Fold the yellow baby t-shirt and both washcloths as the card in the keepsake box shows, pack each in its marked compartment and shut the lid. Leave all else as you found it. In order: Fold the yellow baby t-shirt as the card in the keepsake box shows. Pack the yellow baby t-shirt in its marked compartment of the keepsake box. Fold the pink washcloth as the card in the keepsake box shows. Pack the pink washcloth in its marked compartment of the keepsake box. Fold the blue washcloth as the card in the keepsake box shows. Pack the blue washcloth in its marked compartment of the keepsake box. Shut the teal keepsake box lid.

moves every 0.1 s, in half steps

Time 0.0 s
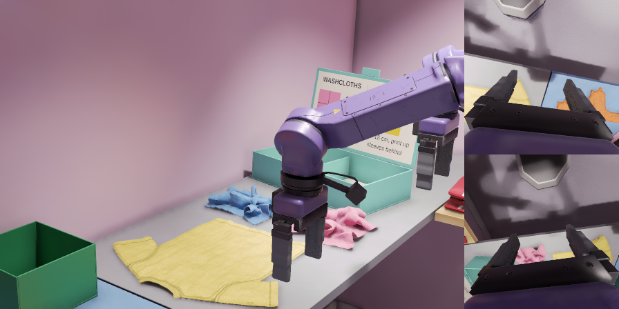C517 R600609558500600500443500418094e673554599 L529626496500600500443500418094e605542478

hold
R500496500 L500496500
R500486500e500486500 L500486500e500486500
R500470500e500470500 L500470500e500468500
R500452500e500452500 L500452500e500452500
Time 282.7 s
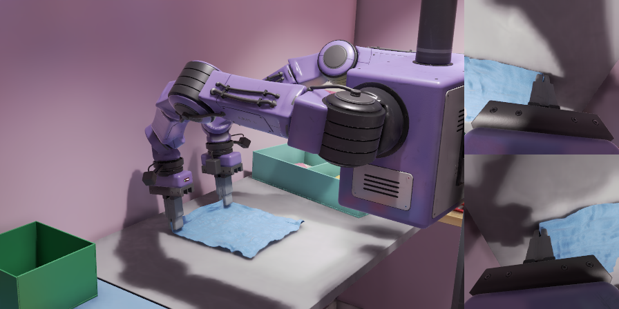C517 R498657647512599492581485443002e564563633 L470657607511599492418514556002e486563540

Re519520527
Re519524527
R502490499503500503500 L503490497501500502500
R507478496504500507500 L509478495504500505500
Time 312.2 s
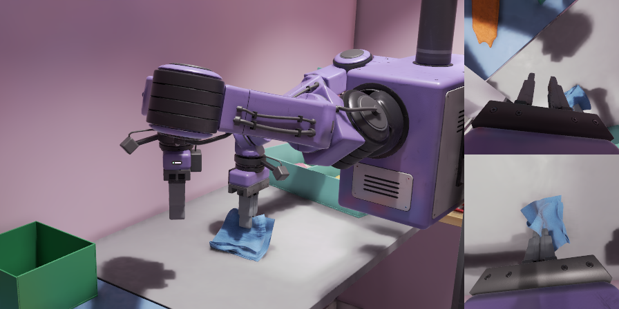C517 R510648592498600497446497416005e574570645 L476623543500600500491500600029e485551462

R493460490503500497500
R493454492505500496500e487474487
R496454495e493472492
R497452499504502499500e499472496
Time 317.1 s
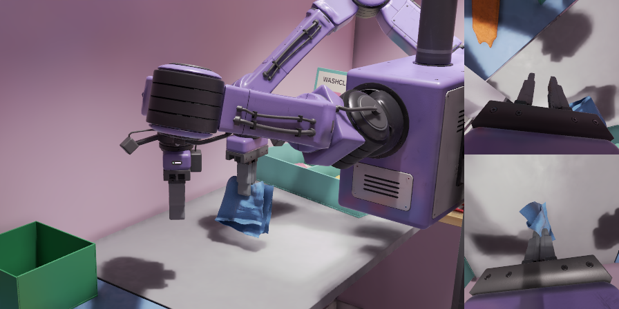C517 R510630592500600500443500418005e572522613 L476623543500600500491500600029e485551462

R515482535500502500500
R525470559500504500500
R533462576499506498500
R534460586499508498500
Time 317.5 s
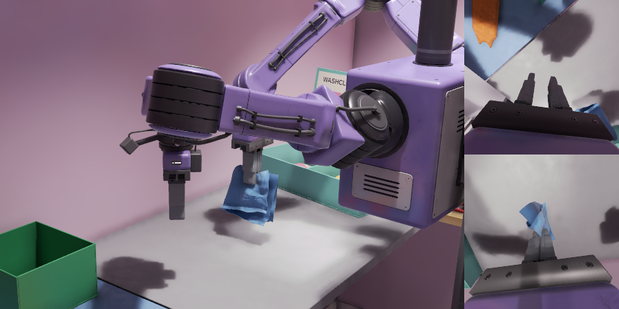C517 R513626600500600500442499419005e577519617 L476623543500600500491500600029e485551462

R534460592501508497500
R530464593502508499500
R528468594502506499500
R526474594502506499500
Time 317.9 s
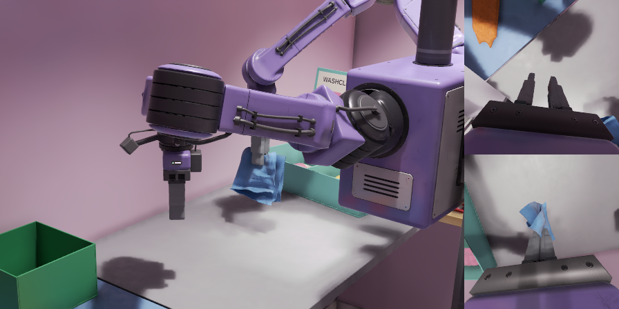C517 R518619615500600500438500421005e585516624 L476623543500600500491500600029e485551462

R526478594500506500500
R525482597500506500500e539504544
R521484598500508500500e535508543
R519486599e530512541
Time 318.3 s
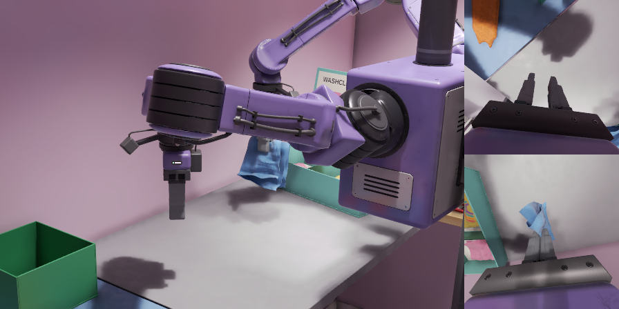C517 R522616633500600499435500424005e592516631 L476623543500600500491500600029e485551462

R515488600502506499500e525514538
R514488601502506499500
R510490602502508499500
R508490604
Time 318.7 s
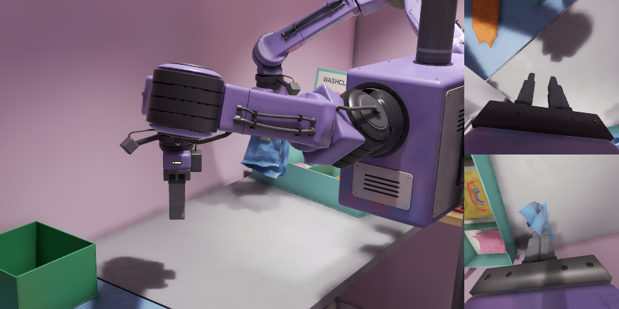C517 R523614648500600500433500426005e596518638 L476623543500600500491500600029e485550462

R505492606500506500500
R503492606500506500500
R501494607500508500500
R499494608
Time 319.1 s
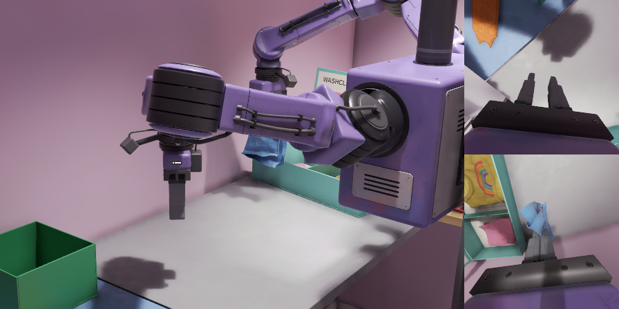C517 R524613666500600499430500429005e596523643 L476623543500600500491500600029e485550462

R496496604502506499500
R497498589502506499500e489542525
R497498568
R498498540
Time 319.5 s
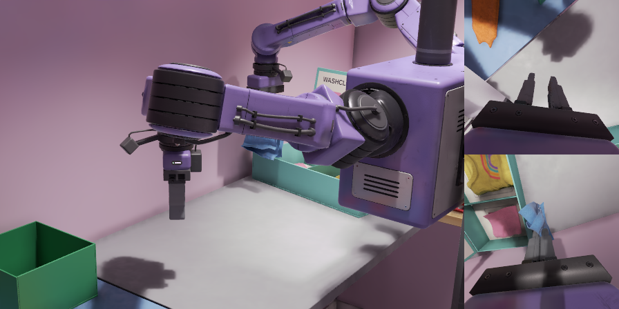C517 R523612682501600500428500431005e594530647 L476623544500600500491500600029e485551462

hold
R499500504
hold
hold
hold
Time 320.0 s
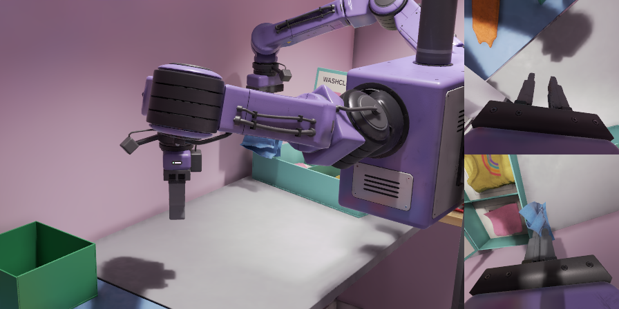C517 R523612684501600500428501431005e594531648 L476623543500600500491500600029e485551462

R508500512500502500500
R518500524
R532500540501504502500
R539500550501504502500
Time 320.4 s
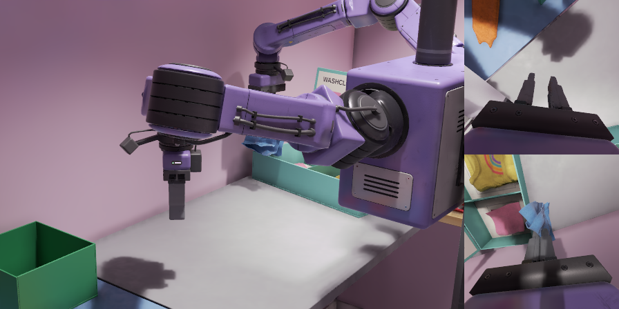C517 R525612687500600500427500432005e595532649 L476623543500600500491500600029e485551462

R546502557501506502500
R546504557500506500500
R549512554
R549522549
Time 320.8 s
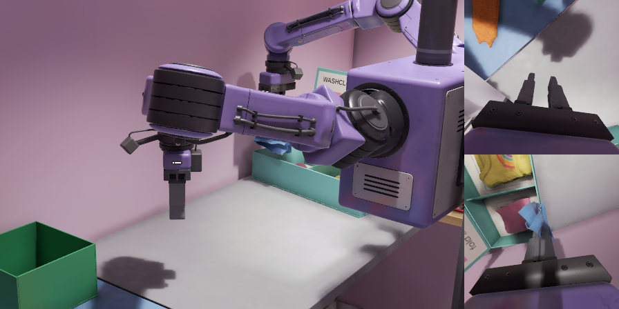C517 R532613696500600500425500434005e599533652 L476623543500600500491500600029e485551462

R541536537
R531548526
R517560513
R509566508e499532515
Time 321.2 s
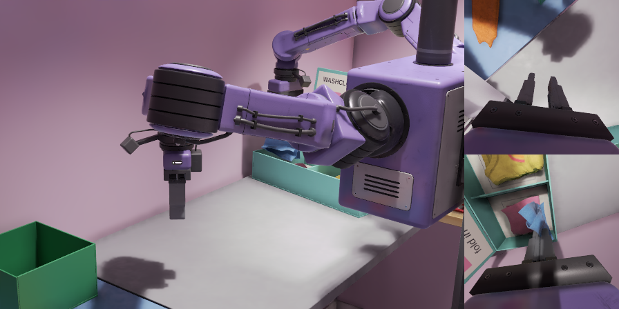C517 R538620701500600500425500434005e601536654 L476623543500600500491500600029e485551462

R503562503
R503550501
R500532500
hold
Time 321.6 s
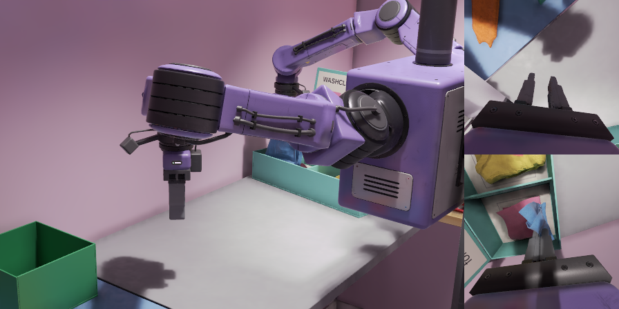C517 R539629702500600500425500434005e600541656 L476623544500600500491500600029e486551462

hold
hold
hold
hold
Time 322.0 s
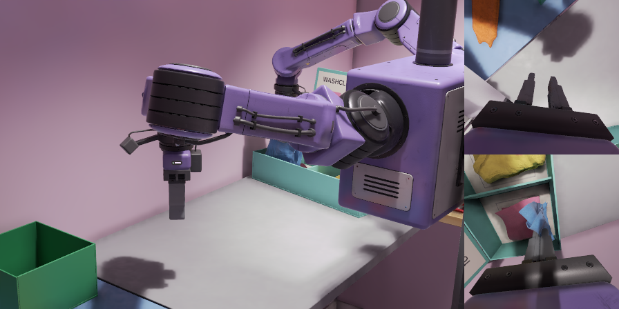C517 R538630702500600500425500434005e600541656 L476623543500600500491500600029e485551462

R504508501
R507518502
R511532507
R514540510
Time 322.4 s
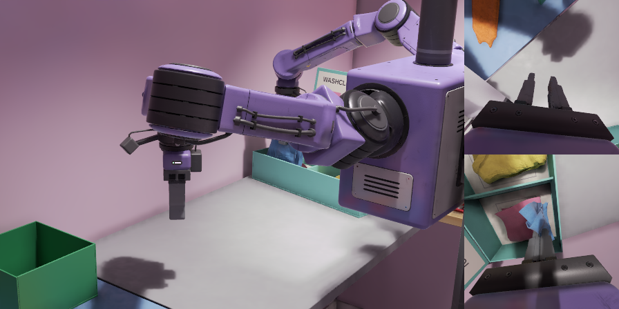C517 R539632702500600500425500434005e600542656 L476623543500600500491500600029e485551462

R520542517
R526540521
R529538524
R529536524
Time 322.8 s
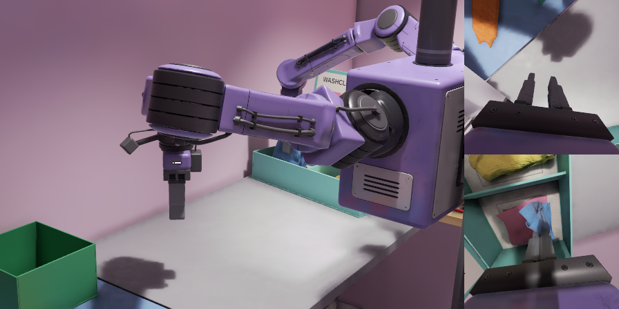C517 R543639705500600500425500434005e601546658 L476623543500600500491500600029e485551462

R529536524
R529534526
R532532528
R531530526
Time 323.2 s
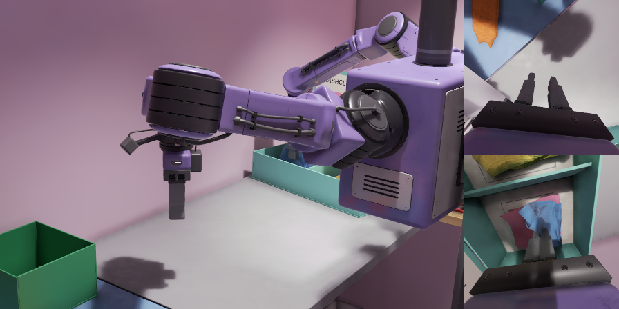C517 R548645710500600500425500434005e602550660 L476623543500600500491500600029e485551462

R528524522
R523518518
hold
hold
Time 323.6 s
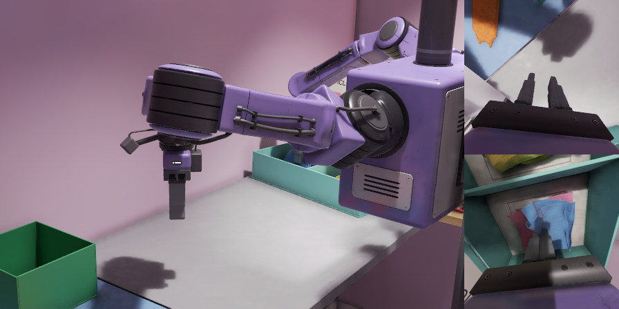C517 R552649713500600500425500434005e603553661 L476623543500600500491500600029e485551462

hold
R500500500
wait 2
R503502503
R506504506
R509506510
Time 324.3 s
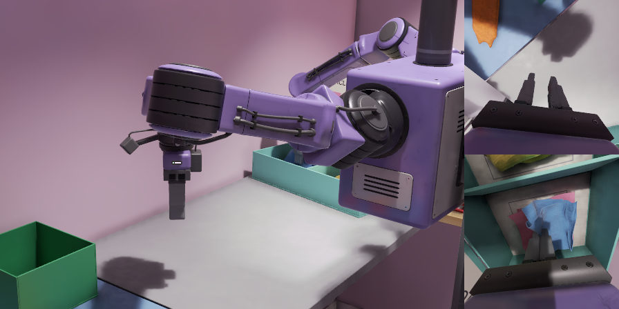C517 R552649713500600500425500434005e604553661 L476623543500600500491500600029e485551462

R513510513
R514512512
R516514512
R514512510
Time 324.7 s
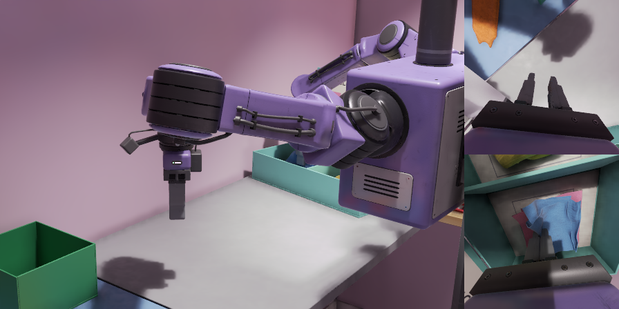C517 R554650715500600500425500434005e604555662 L476623543500600500491500600029e485551462

R511510509
hold
hold
hold
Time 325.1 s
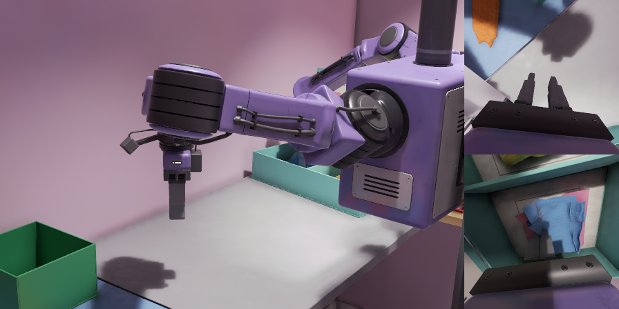C517 R556652717500600500425500434005e604556662 L476623543500600500491500600029e485551462

hold
R503500501498500501515
R505500503498500501521
R506500504
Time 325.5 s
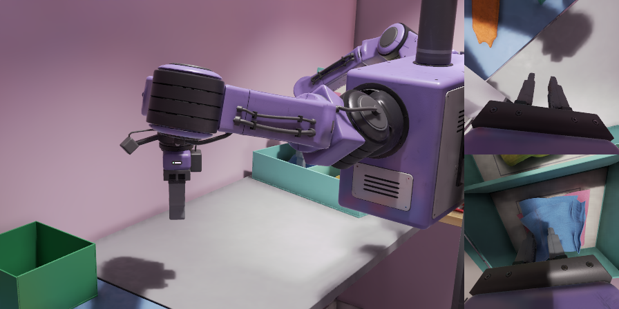C517 R556652717500600499425499434026e605556662 L476623543500600500491500600029e485551462

R506500506
hold
hold
hold
hold
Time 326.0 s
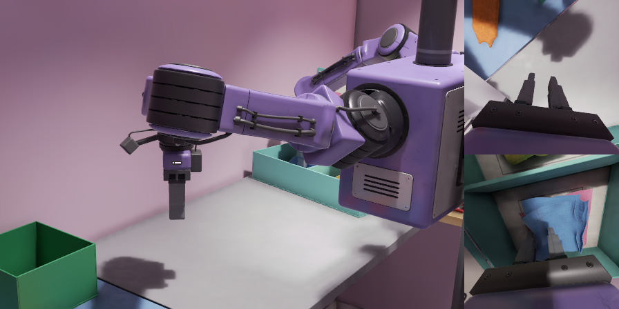C517 R557652718500600499425499434026e605557662 L476623543500600500491500600029e485551462

R508498504506500494500
R514496510512500486500
R523494518522500476500
R529490524526500471500e473482488
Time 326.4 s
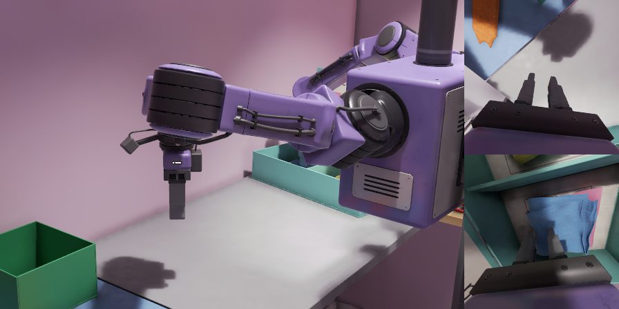C517 R559652719506600505425508434026e603555661 L476623543500600500491500600029e485551462

R529480524526500469500
R523470520522500472500
R514454510515500482500
R505442503508500491503
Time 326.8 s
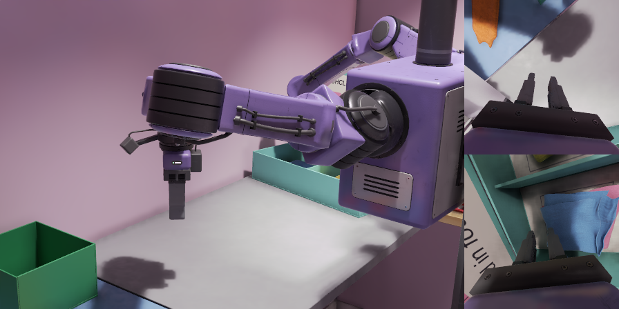C517 R562648723521596518428528437026e599551659 L476623544500600500491500600029e485551462

R493438490499500503500
R485440480492500509500
R478444469488500514500
R473446462485500518505
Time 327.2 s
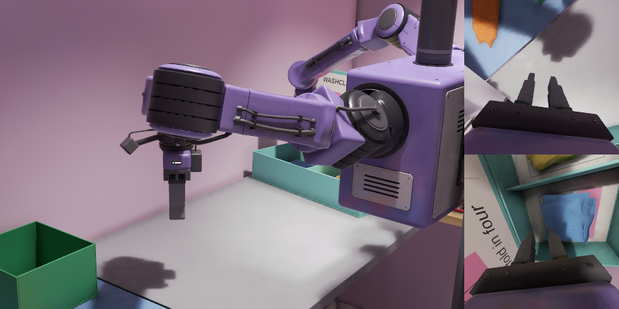C517 R560636719517597515427523436034e602544658 L476623543500600500491500600029e485551462

R472450459485500518500
R471452457485500518504
R471456455483500518500
R472458452485500518500
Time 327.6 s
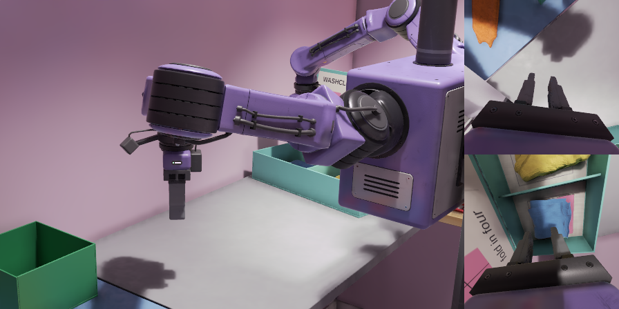C517 R555629712507600506425509434038e607538657 L476623543500600500491500600029e485551462

R476466457486500515500
R481476466489500512500
R489486480
R494494489497500503503
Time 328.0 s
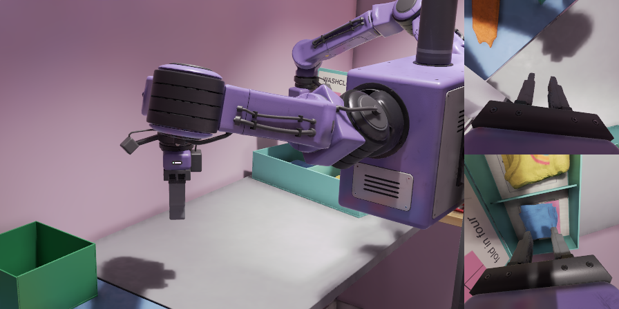C517 R553625707501600501425501434038e611536657 L476623543500600500491500600029e485551462

hold
hold
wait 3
R510486491500500500503e521492500
R523470480498500501508e538478494
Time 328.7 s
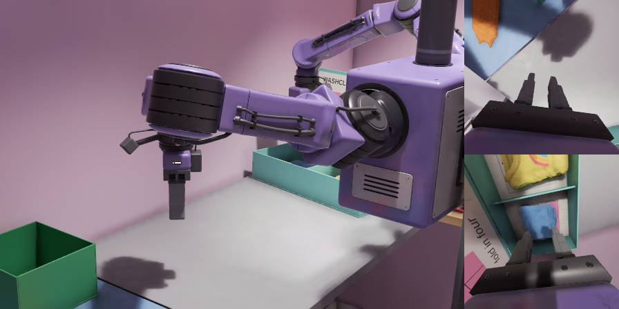C517 R553624706500600501425501434041e611535657 L476623543500600500491500600029e485551462

R539446464e560458485
R552432454
R559422447
R564422446
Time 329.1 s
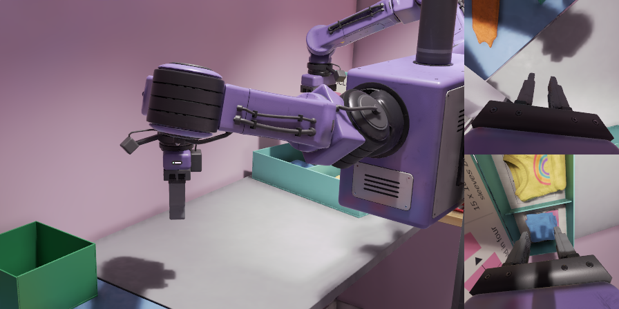C517 R560614700500600500425500434049e622527653 L476623543500600500491500600029e485550462

R568422449
R568426449
R558438458e572472462
R544452467e555482470
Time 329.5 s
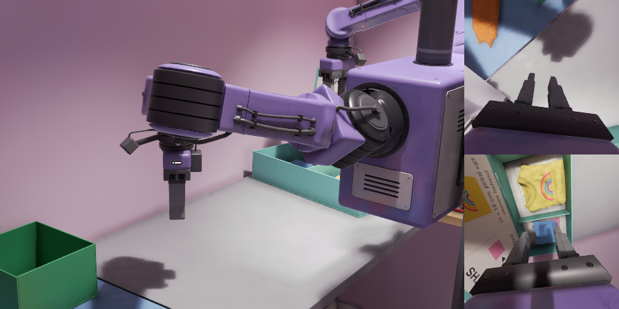C517 R572601691499600500425500434049e636520646 L476623543500600500491500600029e485550462

R527472481
hold
hold
hold
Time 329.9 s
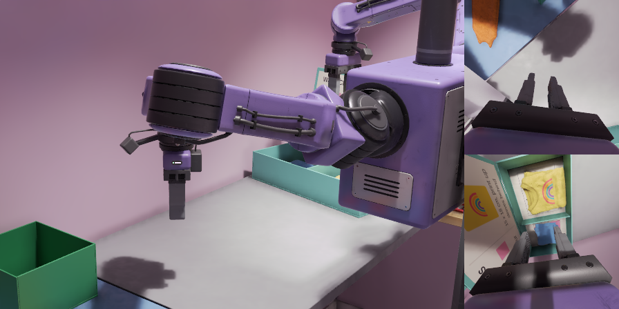C517 R574599689500600500425500434049e641519644 L476623543500600500491500600029e485551462

hold
hold
R503480503
R505458509
R511432520
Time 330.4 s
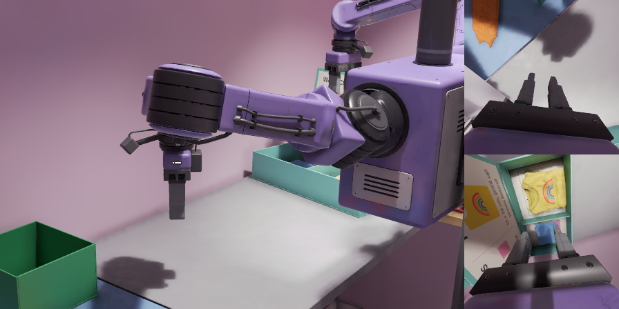C517 R575596690500600500425500434049e641518643 L476623544500600500491500600029e485551462

R517418528
R524412536e507492489
R531414543
R536418552
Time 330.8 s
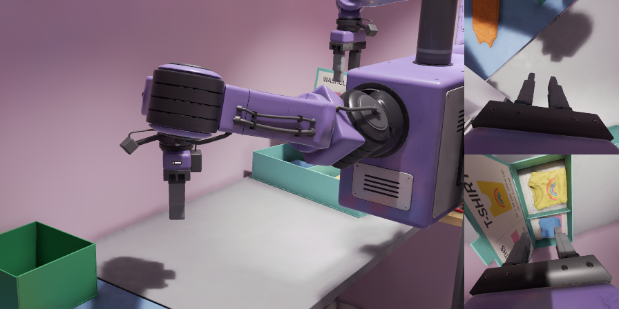C517 R577584694500600500425500434049e641516641 L476623543500600500491500600029e485551462

R544426559
R553444567
R562464568
R570486568e512524519
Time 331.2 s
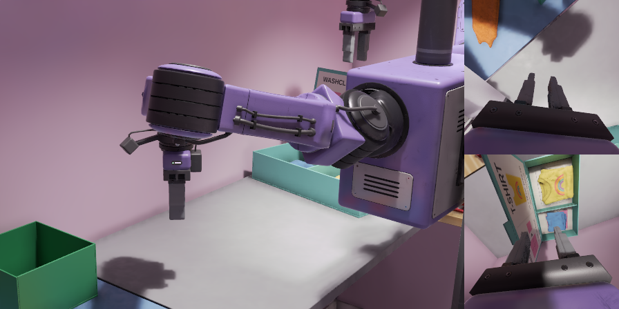C517 R586572706500600500425499434049e641517642 L476623543500600500491500600029e485551462

R573502563e519528521
R562518549e521528519
R545528534
R523524518
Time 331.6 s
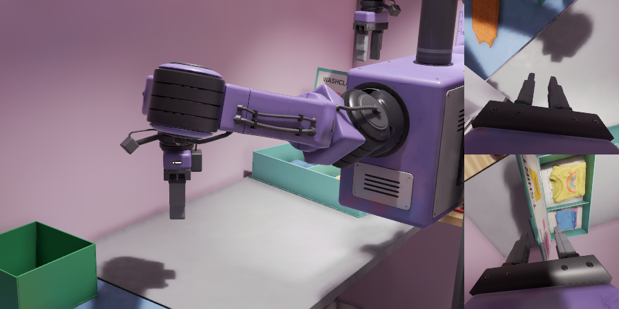C517 R596573714500600499425499434049e644521645 L476623544500600500491500600029e485551462

R509514508
hold
hold
hold
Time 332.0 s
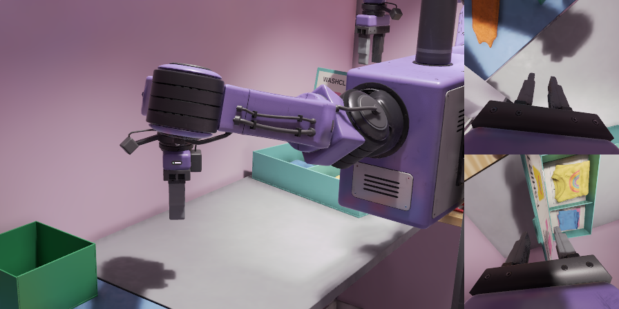C517 R597575716500600500425500434049e644522646 L476623543500600500491500600029e485551462

R501504504500500500496
R502510506500500500486
R502520508
R502526508502500499487
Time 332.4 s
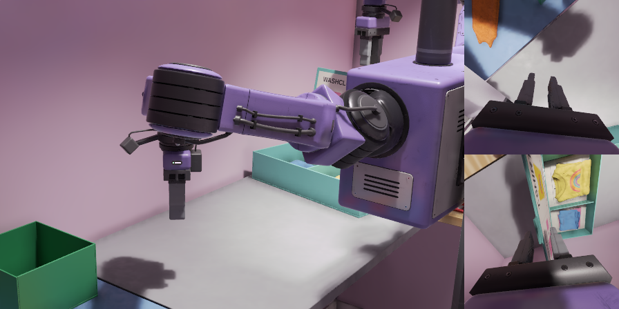C517 R598577716500600500425500434035e644523647 L476623543500600500491500600029e485550462

R502530508
R501530504503500501494
R501526502
R500520500
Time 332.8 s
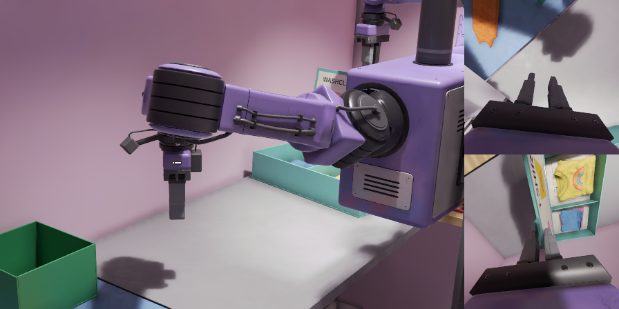C517 R598582717500600501425500434016e645524647 L476623543500600500491500600029e485551462

hold
hold
R500502500
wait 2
R497500499
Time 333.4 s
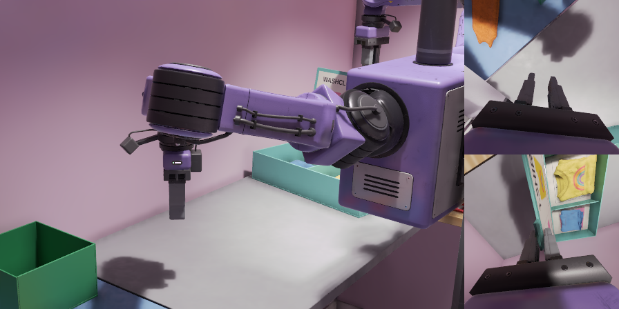C517 R598583717500600501425500434016e645524648 L476623543500600500491500600029e485551462

R494498496499500498500
R491498492
R491498490
R489498491499500498497
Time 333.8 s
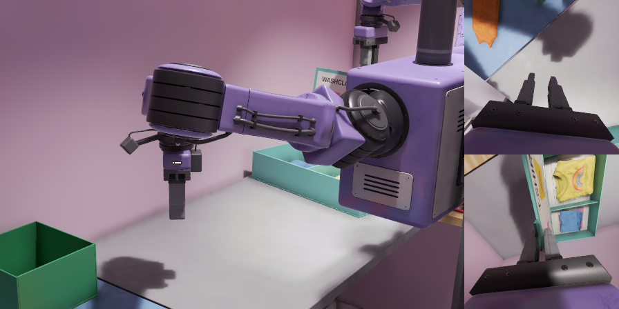C517 R597583716501600501425501434016e644524647 L476623543500600500491500600029e485550462

R489498491
R489498491501500497500
R488498489
R488498489
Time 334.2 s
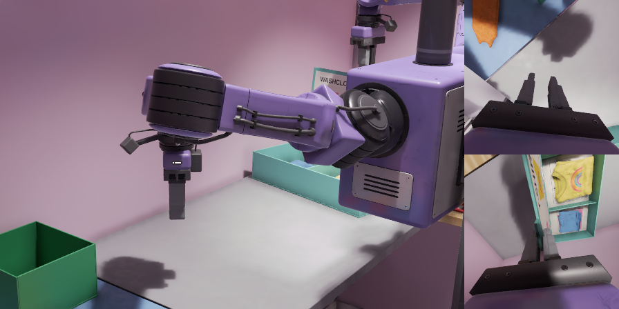C517 R595583715502600501425502434013e643523647 L476623543500600500491500600029e485550462

R491498490501500497500e501500497
R491498490
R489500491501500497500
R489500491
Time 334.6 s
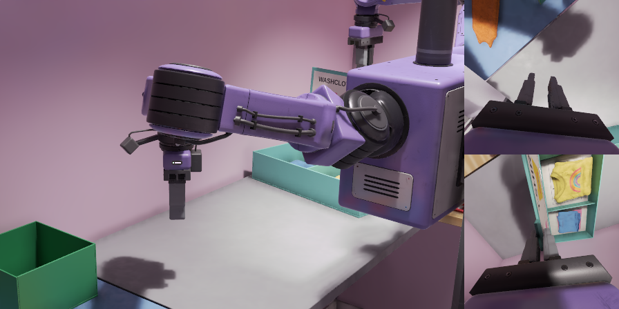C517 R593583713503600502425503434013e643522646 L476623543500600500491500600029e485551462

R489500491503500497500
R489498491
R489498491503500497500
R491500490
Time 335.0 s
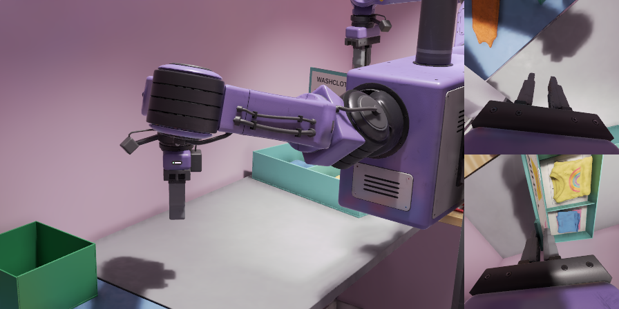C517 R591582712505600503425506434013e642521646 L476623543500600500491500600029e485551462

R491500490501500497500
R491500490501500497500
R489500491503500497500
R489500491
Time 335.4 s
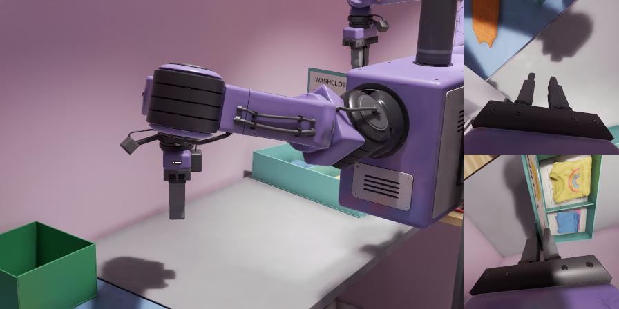C517 R589583710506600505425508434013e641520645 L476623543500600500491500600029e485551462

R489500491503500497500
R491500490
R491500490503500497500
R491500490503500497500
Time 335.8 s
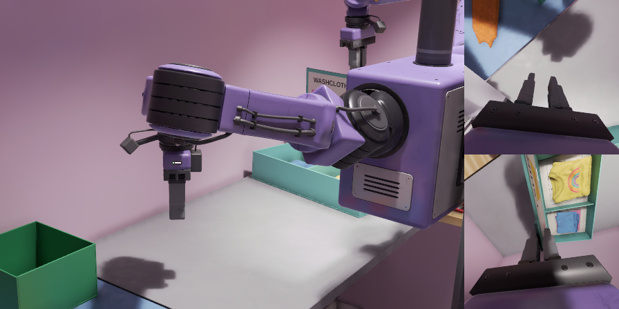C517 R588583709508599506425510435013e640519644 L476623543500600500491500600029e485551462

R489500491503500497500
R488502489503500497500
R488502489
R489500491503500497500
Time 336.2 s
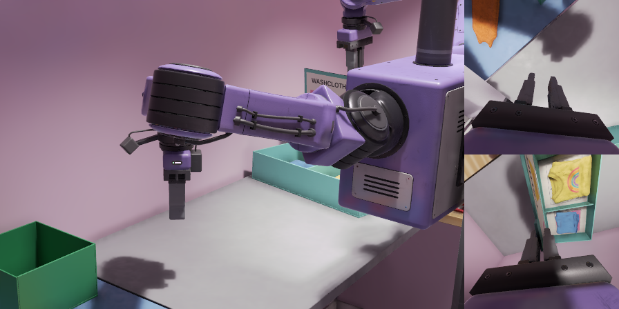C517 R586583707509599508425512435013e639517643 L476623543500600500491500600029e485551462

R491500490
R491500490503500495500
R491502490
R489500491503500495500
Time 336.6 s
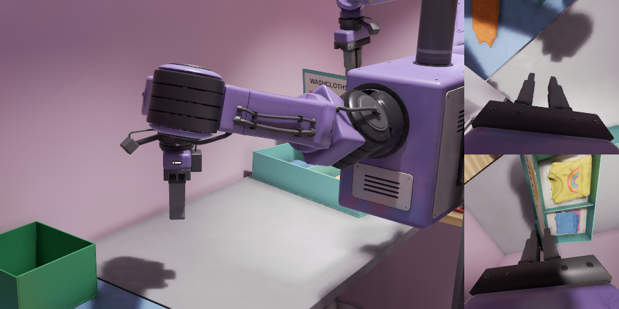C517 R584583705512599509425515435013e637516642 L476623543500600500491500600029e485551462

R489500491
R489500491503500497500
R489502491503500497500
R491502490503500497500
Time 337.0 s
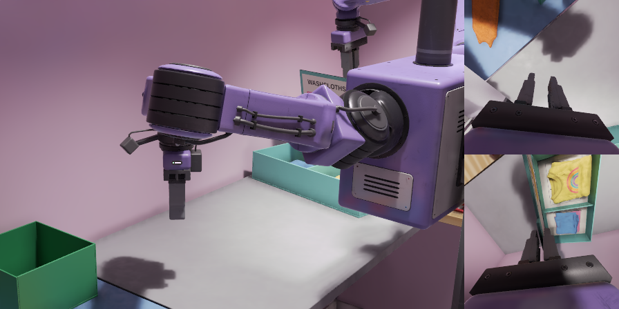C517 R582583704514598511426518435013e636515641 L476623543500600500491500600029e485551462

R491504490503500497500
R491502490503500497500
R489502493503500497500e494498500
R489502493503500495500
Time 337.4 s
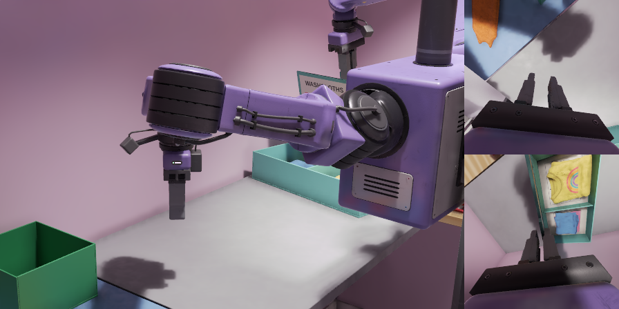C517 R581584703515598513426520436013e634514641 L476623543500600500491500600029e485551462

R491504492503500495500
R491504490503498495500
R491502490505498496500
R489502491
